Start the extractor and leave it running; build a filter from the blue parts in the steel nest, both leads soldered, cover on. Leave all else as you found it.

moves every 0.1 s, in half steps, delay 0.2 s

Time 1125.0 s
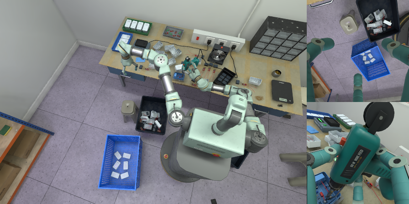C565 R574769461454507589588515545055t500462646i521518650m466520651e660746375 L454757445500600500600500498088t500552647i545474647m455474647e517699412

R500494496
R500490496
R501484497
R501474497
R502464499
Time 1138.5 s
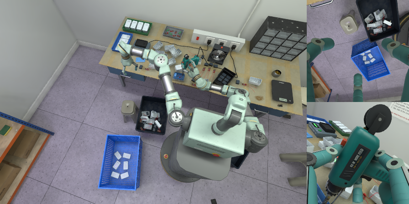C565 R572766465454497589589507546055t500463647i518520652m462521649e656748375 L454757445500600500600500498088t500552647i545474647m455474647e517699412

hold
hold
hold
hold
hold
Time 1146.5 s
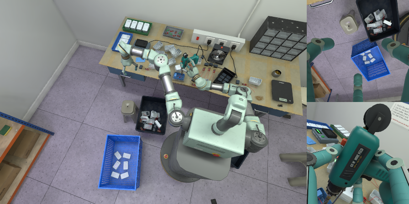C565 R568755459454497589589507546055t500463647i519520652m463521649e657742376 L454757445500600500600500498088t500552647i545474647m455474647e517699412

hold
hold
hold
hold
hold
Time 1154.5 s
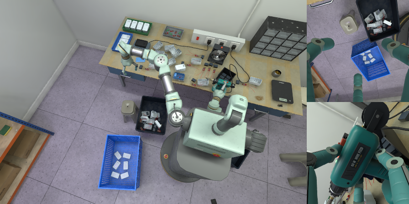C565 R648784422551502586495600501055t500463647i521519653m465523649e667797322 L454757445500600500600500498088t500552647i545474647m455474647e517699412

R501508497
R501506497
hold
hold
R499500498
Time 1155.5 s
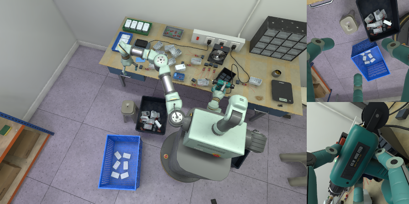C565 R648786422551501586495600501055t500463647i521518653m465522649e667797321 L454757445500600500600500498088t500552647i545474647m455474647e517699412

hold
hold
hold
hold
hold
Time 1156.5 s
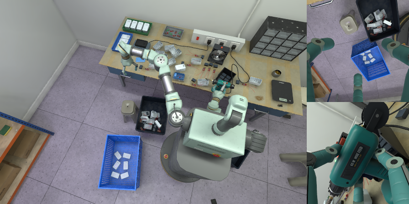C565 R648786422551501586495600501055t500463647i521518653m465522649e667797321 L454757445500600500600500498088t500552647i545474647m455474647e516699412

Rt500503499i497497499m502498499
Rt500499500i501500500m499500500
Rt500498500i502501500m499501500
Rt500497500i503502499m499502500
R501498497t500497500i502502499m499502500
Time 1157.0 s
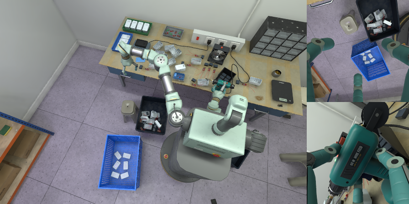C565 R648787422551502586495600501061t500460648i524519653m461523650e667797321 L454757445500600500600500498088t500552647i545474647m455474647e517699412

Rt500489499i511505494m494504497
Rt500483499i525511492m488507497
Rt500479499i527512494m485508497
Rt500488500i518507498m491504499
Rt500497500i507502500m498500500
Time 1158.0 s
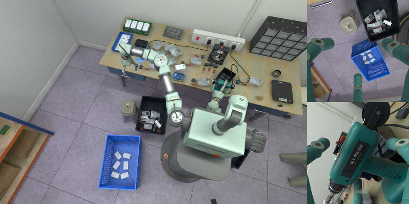C565 R648787422551502586495600501101t500441647i551529647m449529647e667797321 L454757445500600500600500498088t500552647i545474647m455474647e517699412

hold
hold
hold
hold
R502500499
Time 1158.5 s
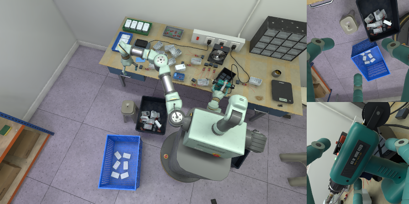C565 R648787422551502586495600501100t500442647i550529646m449529647e667797321 L454757445500600500600500498088t500552647i545474647m455474647e517699412

hold
hold
hold
hold
hold
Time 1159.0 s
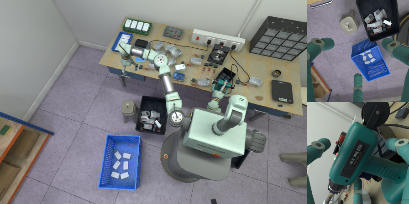C565 R648787422551502586495600501100t500442647i550529646m449529647e667797321 L454757445500600500600500498088t500552647i545474647m455474647e517699412

hold
hold
hold
hold
hold
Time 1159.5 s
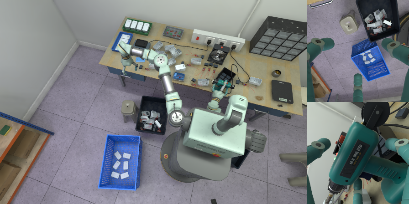C565 R648787422551502586495600501100t500442647i550529646m449529647e667797321 L454757445500600500600500498088t500552647i545474647m455474647e517699412

hold
hold
hold
hold
R496496491
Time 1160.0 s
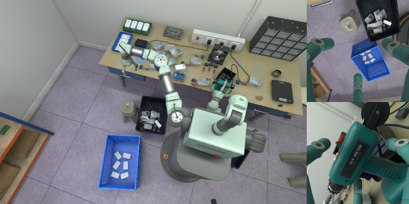C565 R648787422551502586495600501100t500442647i550529646m449529647e667797321 L454757445500600500600500498088t500552647i545474647m455474647e517699412

R492496484
R485496471
R479494461
R475486452
R471474447
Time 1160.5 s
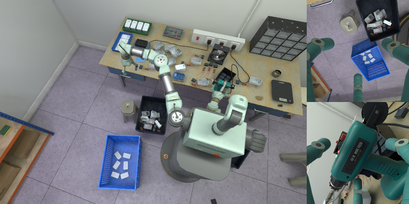C565 R647787420551502586495600501100t500442647i550529646m449529647e666798320 L454757445500600500600500498088t500552647i545474647m455474647e517699412

R475454450
R477432457
R487406471
R494388483e479492540
R507376495e483484558
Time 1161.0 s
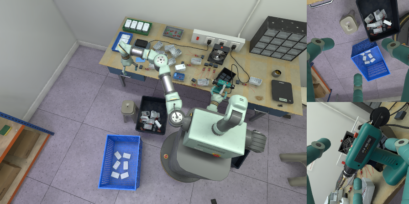C565 R642779411550502586495600501100t500442647i550529646m449529647e663800316 L454757445500600500600500498088t500552647i545474647m455474647e517699412

R520374503502498499500
R544382509502496499500
R567396513502494499500
R596414515500492500500
R618428519500490500500
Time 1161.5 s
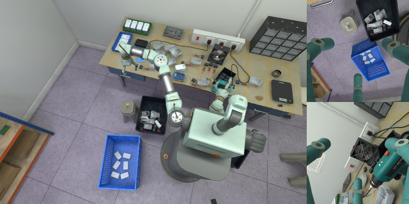C565 R646754411549502587495600501100t500442647i550529646m449529647e662796327 L454757445500600500600500498088t500552647i545474647m455474647e517699412

R634436520500488500500
R641440522502486499500
R643442521503486501500
R641444522501488502500
R631448519501488502500
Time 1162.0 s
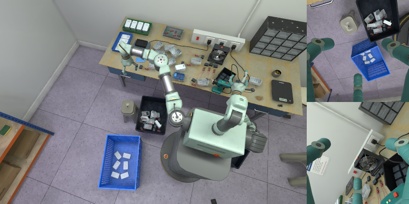C565 R671742416542502591495600501100t500442647i550529646m449529647e686786326 L454757445500600500600500498088t500552647i545474647m455474647e517699412

R615452516500490500500
R590464513500492500500
R565472508500494500500
R537484503
R519490499
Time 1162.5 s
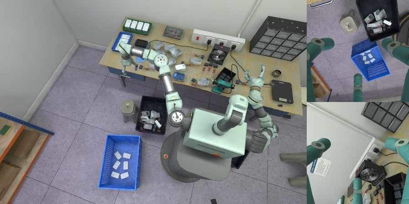C565 R692734420536502593495600500100t500442647i550529646m449529647e707771318 L454757445500600500600500498088t500552647i545474647m455474647e516699412

hold
hold
hold
hold
hold
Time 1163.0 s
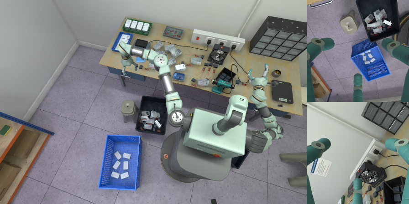C565 R695733420535502594495600500100t500442647i550529646m449529647e709769317 L454757445500600500600500498088t500552647i545474647m455474647e516699412

hold
hold
hold
hold
hold
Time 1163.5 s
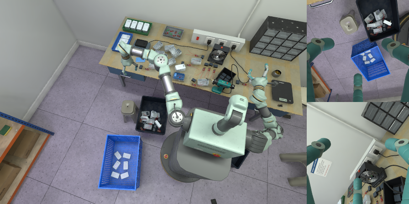C565 R695733420535502594495600500100t500442647i550529646m449529647e709769317 L454757445500600500600500498088t500552647i545474647m455474647e516699412

hold
hold
hold
hold
hold
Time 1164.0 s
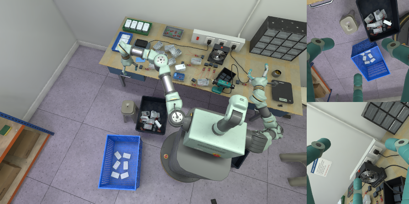C565 R695733420535502594495600500100t500442647i550529646m449529647e709769317 L454757445500600500600500498088t500552647i545474647m455474647e516699412

hold
hold
hold
hold
hold
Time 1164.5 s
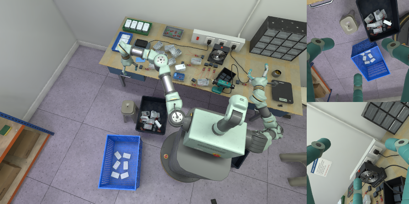C565 R695733420535502594495600500100t500442647i550529646m449529647e709769317 L454757445500600500600500498088t500552647i545474647m455474647e516699412

R501498497
hold
hold
hold
hold
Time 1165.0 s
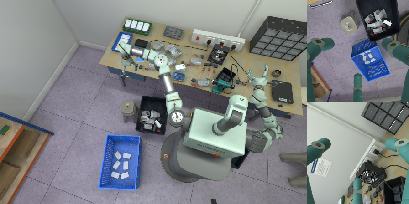C565 R695733420535502594495600500100t500442647i550529646m449529647e709769317 L454757445500600500600500498088t500552647i545474647m455474647e516699412

hold
hold
hold
hold
hold
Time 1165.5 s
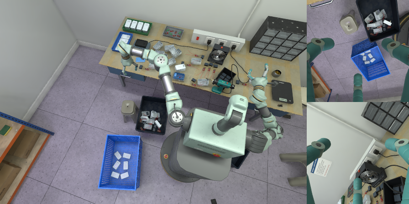C565 R695733420535502594495600500100t500442647i550529646m449529647e709769317 L454757445500600500600500498088t500552647i545474647m455474647e516699412

hold
hold
hold
hold
hold
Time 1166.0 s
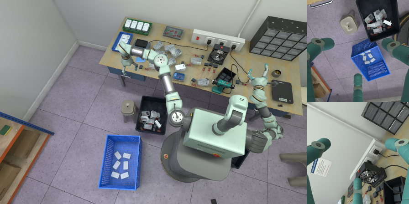C565 R695733420535502594495600500100t500442647i550529646m449529647e709769317 L454757445500600500600500498088t500552647i545474647m455474647e516699412

hold
hold
hold
hold
hold
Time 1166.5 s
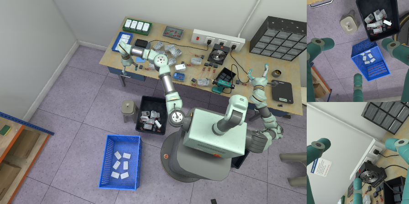C565 R695733420535502594495600500100t500442647i550529646m449529647e709769317 L454757445500600500600500498088t500552647i545474647m455474647e516699412

hold
Lt500504501i503498501m497498501
Lt500513503i511493502m489493502
Lt500522502i520489501m480488501
Lt500521500i522488499m478487499
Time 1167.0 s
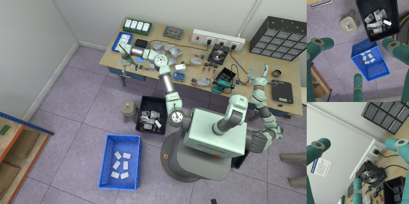C565 R695733420535502594495600500100t500442647i550529646m449529647e709769317 L454757445500600500600500498092t500554647i547473647m453473647e516699412

Lt500517498i516491498
Lt500510497
Lt500505498
Lt500501499
hold
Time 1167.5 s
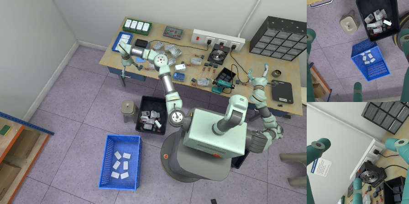C565 R695733420535502594495600500100t500442647i550529646m449529647e709769317 L454757445500600500600500498142t500582647i571459647m430459647e516699412

hold
hold
B505499500
B515496500
B528493499
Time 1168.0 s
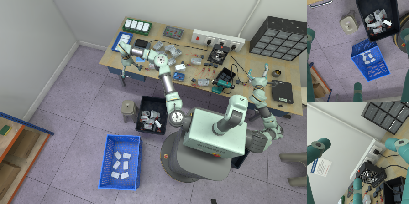C565 R695733420535502594495600500100t500442647i550529646m449529647e710769317 L454757445500600500600500498142t500582646i572459647m430459647e517699413

B538491498
B543490498
B541490499
B534491499
B523494499
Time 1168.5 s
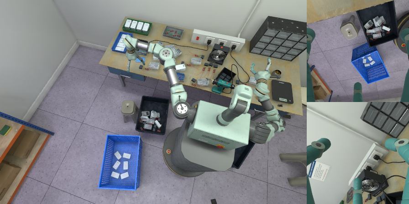C565 R706734437535503593494600499100t500442647i550529646m449529647e720769333 L466757463500600499600500497142t500582646i571459647m430459647e527699429

B511498500
B509500500
B518500500
B531500500
B538500500
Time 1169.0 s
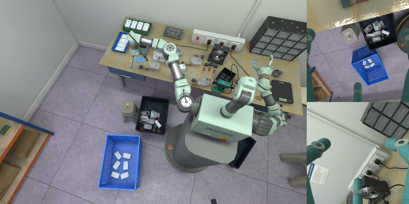C565 R709731441536501593495600501100t500442647i550529646m449529647e724769340 L469756468500600501600500497142t500582646i571459647m430459647e532699437

B539499499
B532499499
B519500500
B509501500
B510502497
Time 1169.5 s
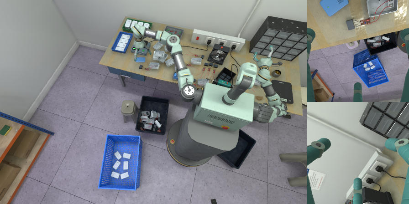C565 R717735462536503593494600499100t500442647i550529646m449529647e730769356 L476757488499600499600500497142t500582646i571459647m430459647e537699453

B521504493
B534506489
B542507487
B543507487
B538506489
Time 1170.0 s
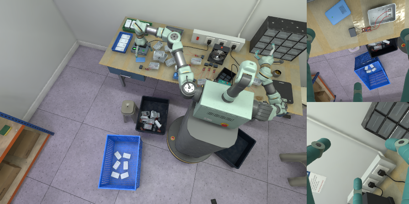C565 R721733469538502592495600500100t500442647i550529646m449529647e732769366 L481756502500600500600500494142t500582646i571459647m430459647e542699468

B527504492
B512502496
hold
hold
hold
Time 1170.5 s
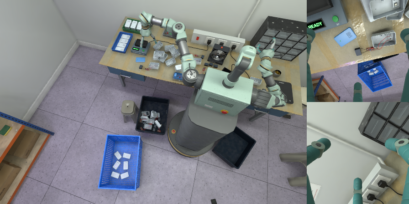C565 R726733478540502591495600500100t500442647i550529646m449529647e735769373 L487757517500600500600500492142t500582646i571459647m430459647e548699481

hold
hold
hold
hold
hold
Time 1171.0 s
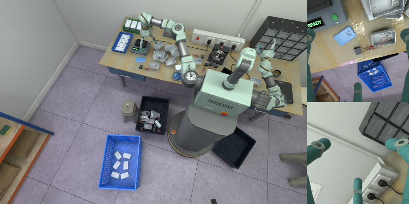C565 R726733478540502591495600500100t500442647i550529646m449529647e735769374 L488757517500600500600500492142t500582646i571459647m430459647e548699481

hold
hold
hold
hold
hold
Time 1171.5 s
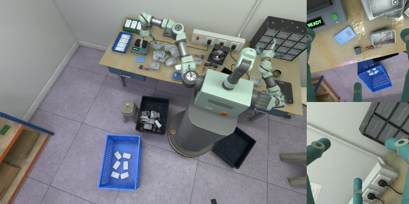C565 R726733478540502591495600500100t500442647i550529646m449529647e735769374 L487757517500600500600500492142t500582646i571459647m430459647e548699481

L500496496
hold
hold
hold
hold
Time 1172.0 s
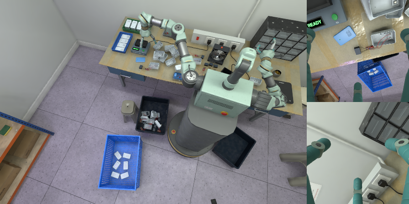C565 R726733478540502591495600500100t500442647i550529646m449529647e735769374 L487757516500600500600500492142t500582646i571459647m430459647e548699481

hold
hold
hold
hold
hold
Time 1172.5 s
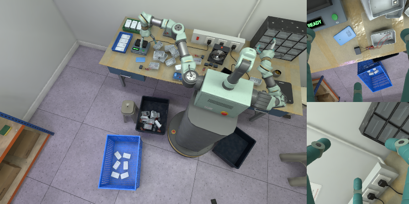C565 R726733478540502591495600500100t500442647i550529646m449529647e735769374 L487757517500600500600500492142t500582646i571459647m430459647e548699481

hold
hold
hold
hold
hold
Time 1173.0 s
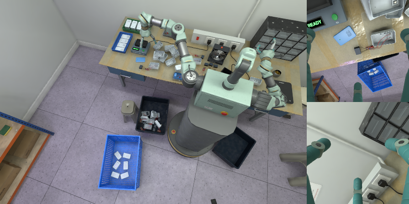C565 R726733478540502591495600500100t500442647i550529646m449529647e735769374 L487757517500600500600500492142t500582646i571459647m430459647e548699481

hold
Lt500496501i497502500m502501500
Lt500487501i489506500m510506500
Lt500488500
Lt500490499i491505499m508505499
